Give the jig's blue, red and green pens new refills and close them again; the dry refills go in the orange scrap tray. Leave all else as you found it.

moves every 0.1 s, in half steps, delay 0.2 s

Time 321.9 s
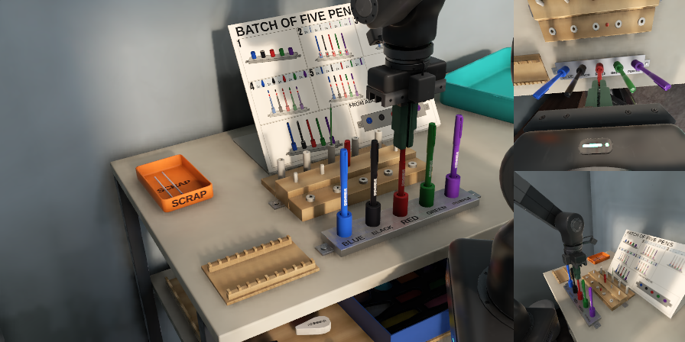C528 R545602453500600500590500544003e570473398

R499496499
R499480499
R500464503501496499500
R500466514501474499500
R494480531500448500500
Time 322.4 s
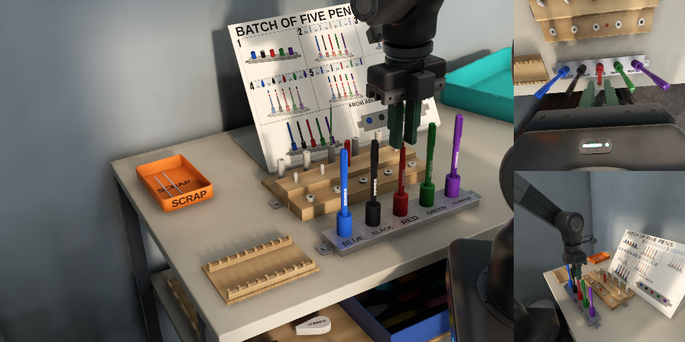C528 R545600453500600500590500544018e571473397

R487508556499430499500
R483532575499418499500
R482550577500410500500
R487562570501404501500
R490574556501402501500
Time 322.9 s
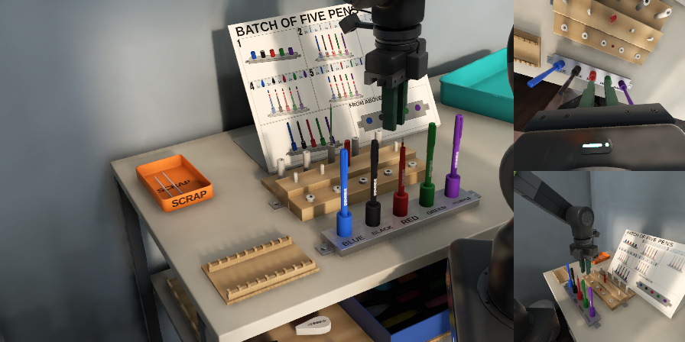C528 R542598465500600500557500582018e566474405

R492582541500404500500
R495578521501416499500
R497570508503432500500
R500558500501460501500
R501544499
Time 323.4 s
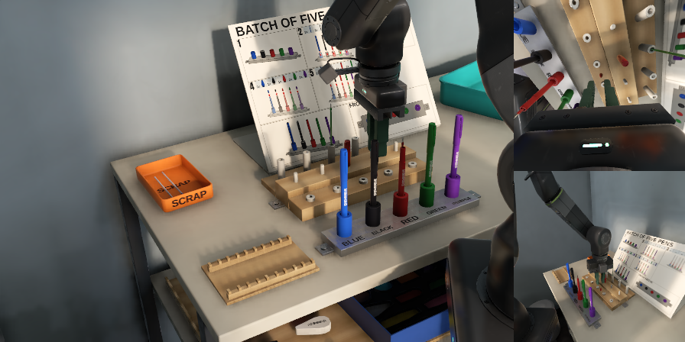C528 R540619479501600499472501596018e552483429

R501524499
hold
hold
R500498497
hold
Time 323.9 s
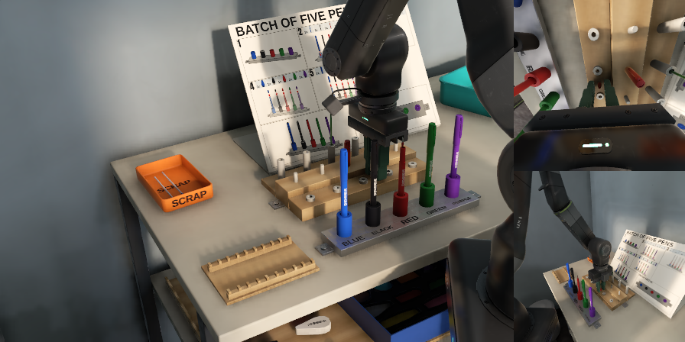C528 R540629480500600499456501590018e547488437

hold
hold
R502498496
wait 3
R501498499500500500489
hold
hold
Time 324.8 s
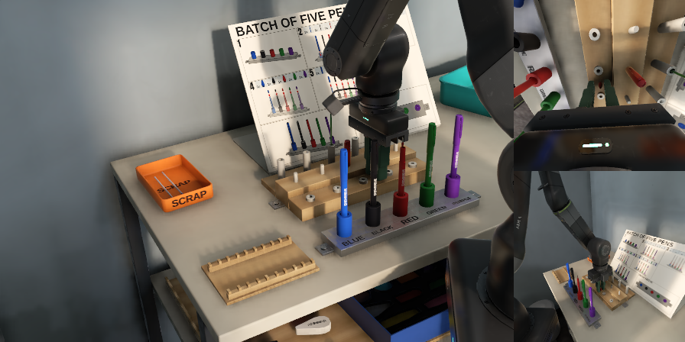C528 R540629479500600500456500590018e547488437

hold
R500494497
R500482497
R500456494500482500500
R500426492500450500500
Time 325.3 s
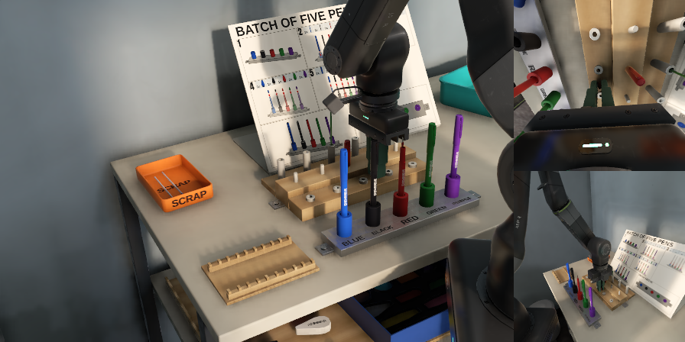C528 R540628479500600499456501590007e548488437

R503406480501426501500
R507402466500412500500
R511406451500406500500
R513416435500406500500
R515432425500412500500
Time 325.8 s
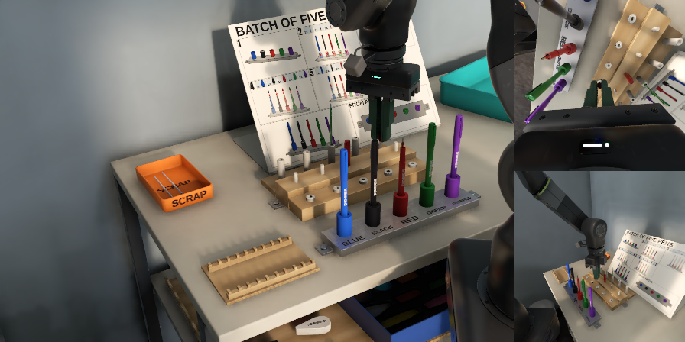C528 R541606474500600500413500549007e558478419

R515448420500420500500
R515468431499432499500
R508492454499450499500
R503506477497470500500
R500506492499486501500
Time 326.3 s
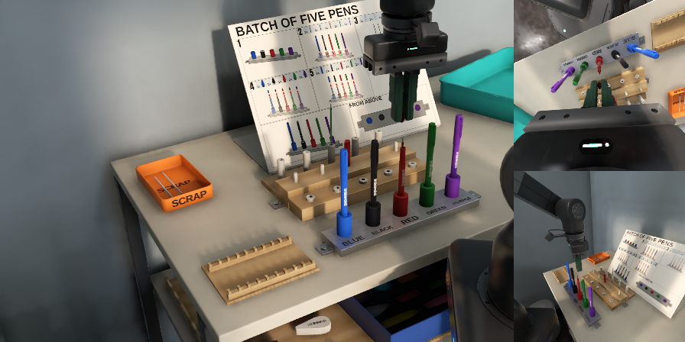C528 R545591455500600501403501477007e575473393

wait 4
R500500500
hold
hold
R500512500
R500524500
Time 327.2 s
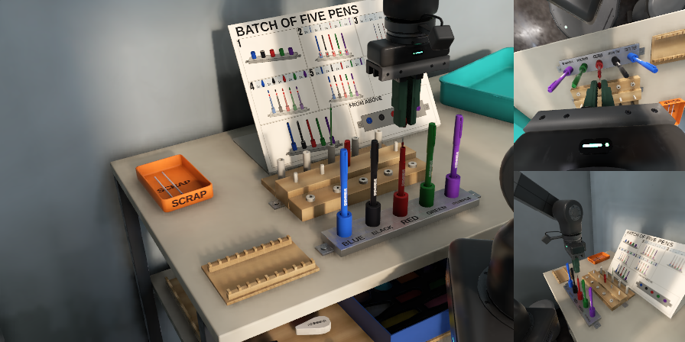C528 R545592453500600500406500467007e576473391

R500524500
R499520499
R499518499
R500516497
R501514499
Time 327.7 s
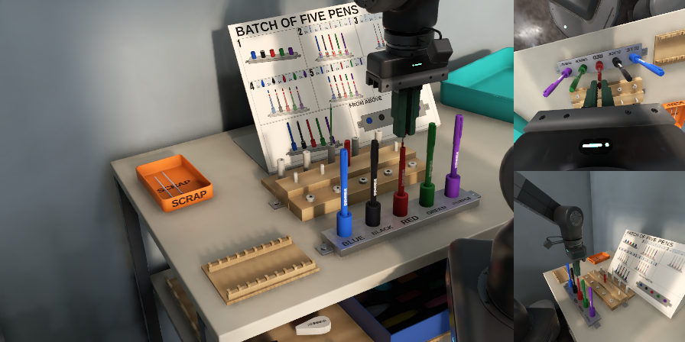C528 R545597453500600500406500467007e573473395

R501512499
R501510499
R499506499
R499502499
R500502500
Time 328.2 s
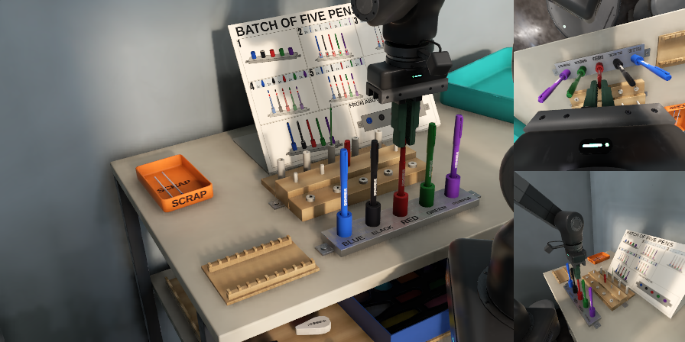C528 R545601453500600500406500467007e571473397

hold
hold
R499502499500532500500
R499502499500566500500
R499502499500588500500
R499502499500602500500
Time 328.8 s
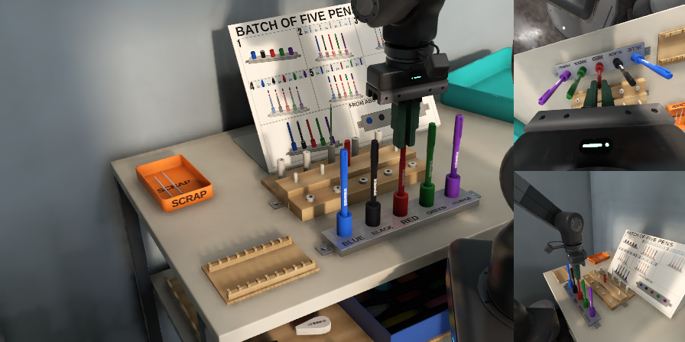C528 R545601453500600500403500476007e570473398

R499502499499608499500
R500502500499610499500
R500502500500610500500
R500502500500610500500
R499502499500610500500
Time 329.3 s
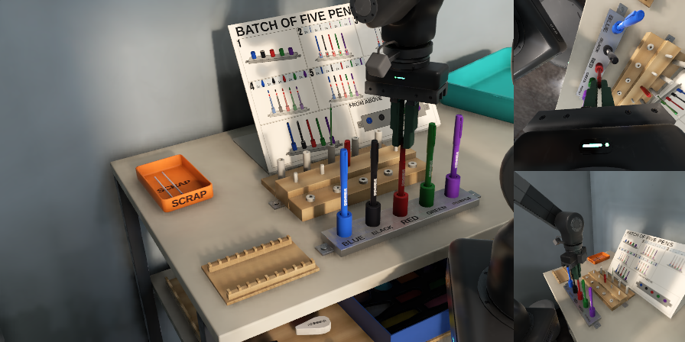C528 R545601453500600500424500565007e570473398

R500502500500610500500
R500502500500610500500
R500502500500610500500
R500502500500610500500
R500502500500610500500
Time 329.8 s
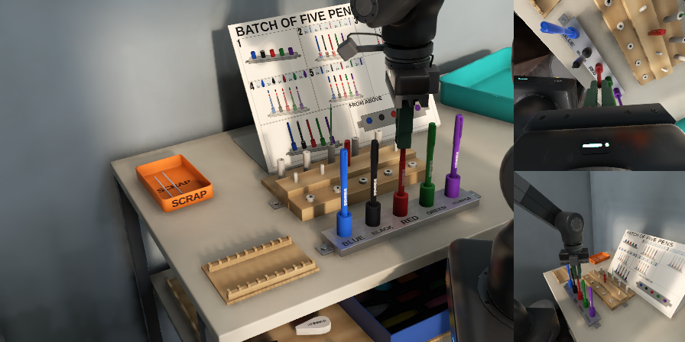C528 R545601453500600500517500598007e570473398

R500502500500608500500
R500502500500608500500
R500502500500610500500
R500502500500610500500
R501502499500610500500
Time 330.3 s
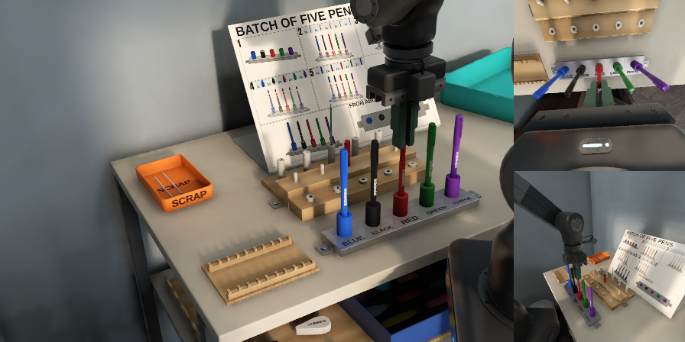C528 R545601454500600500593500536007e570473398

R501502499500610500500
R501502499500610500500
R500502497500610500500
R500502497500610500500
R500500497500610500500
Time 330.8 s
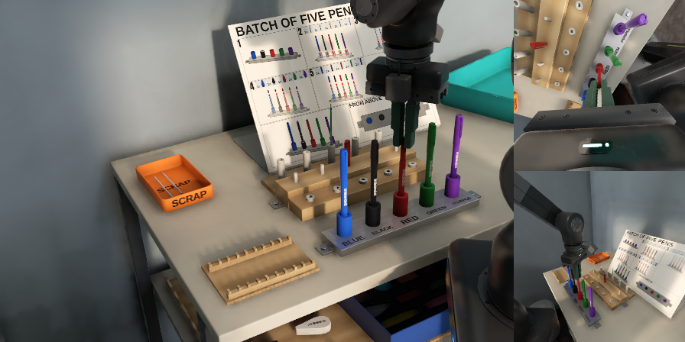C528 R545601454500600500578500437007e570473398

R500500497500610500500
R499500499501606499500
R499500499501594499500
R499500499500576500500
R500500500501542501500
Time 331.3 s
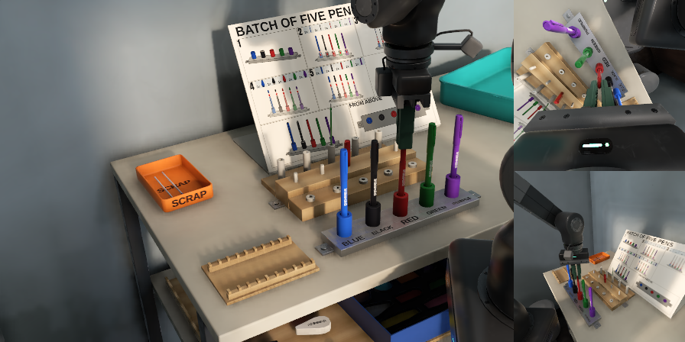C528 R545601453500600500486500401007e570473398

hold
R501500499500502500500
hold
R499500499500500500508
hold
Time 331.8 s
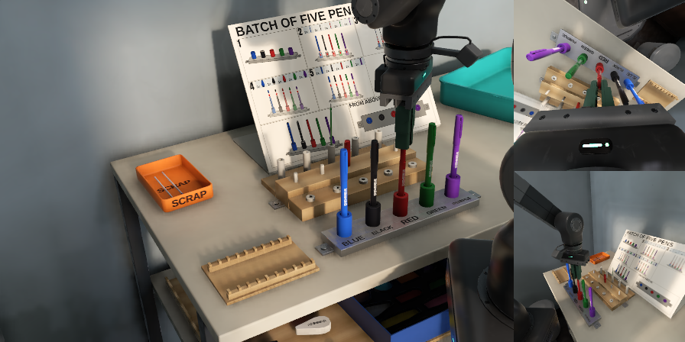C528 R545601453500600500452500413007e570473398

hold
hold
R500500500500494500500
R500500500500468500500
R500500500500438500500
